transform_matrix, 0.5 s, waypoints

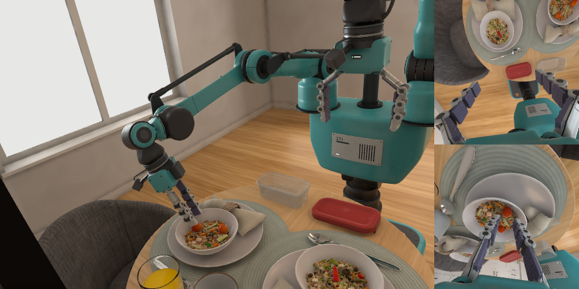R 739 -207 837, -21 30 -93, -87 -49 4, 31. L 567 147 1082, 0 0 -100, 0 -100 0, 116. Camera 1150 330 1328, -65 -64 -41, -65 75 -14
right matrix: 0.443 -0.872 -0.207 0.739 -0.821 -0.487 0.298 -0.207 -0.360 0.038 -0.932 0.837; gripper: 0.031
left matrix: 1.000 -0.001 -0.002 0.567 -0.001 -1.000 0.001 0.147 -0.002 -0.001 -1.000 1.082; gripper: 0.116

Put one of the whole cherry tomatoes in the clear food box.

right matrix: 0.451 -0.869 -0.204 0.736 -0.815 -0.495 0.301 -0.201 -0.363 0.031 -0.931 0.814; gripper: 0.028
left matrix: 1.000 0.000 -0.001 0.567 0.000 -1.000 0.001 0.146 -0.001 -0.001 -1.000 1.082
